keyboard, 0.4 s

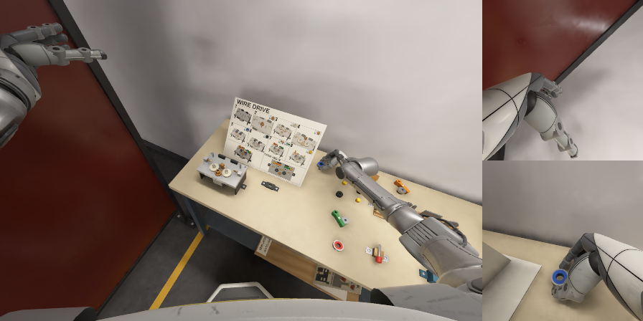R 408 765 590, -51 83 23, 44 2 90, 24, tips 13 19 134, 17 70 136, 6 47 80, -11 43 71. L -315 147 405, 51 10 85, 85 7 -52, 104, tips 9 10 133, 25 -112 135, 6 -113 135, -11 -113 131. Base. Camera 781, 0 78 62, 100 0 0

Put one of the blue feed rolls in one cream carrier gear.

R> r7 x17 thumb 0 10 -2 index 1 -10 -3 middle 0 0 -2 ring 0 0 -2
